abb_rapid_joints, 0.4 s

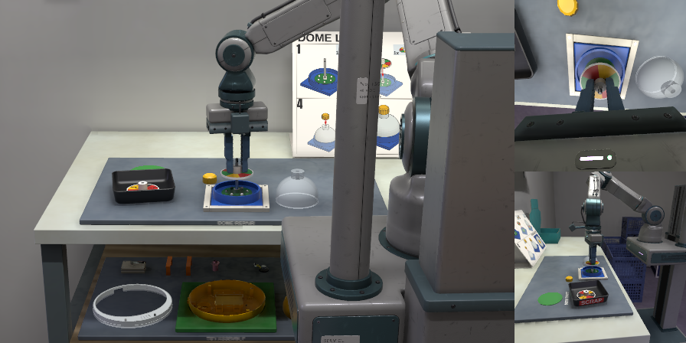R joints 10 56 65 106 -60 61 -108, 472 281 84, 0 0 -100, 14 -99 0, 17. Torso joints 535. Base. Camera -1091 332 627, 94 -5 -33, -5 -100 1
MoveAbsJ [9.9,56.3,64.9,105.9,-60.0,60.7,-107.6], vmax, fine, tool0;
g_MoveTo 17.0;
Set_torso [535.5];
Set_base [0.0,0.0,0.0];

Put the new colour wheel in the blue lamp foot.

MoveAbsJ [8.5,58.3,61.9,106.4,-62.7,58.0,-106.0], vmax, fine, tool0;
g_MoveTo 0.0;
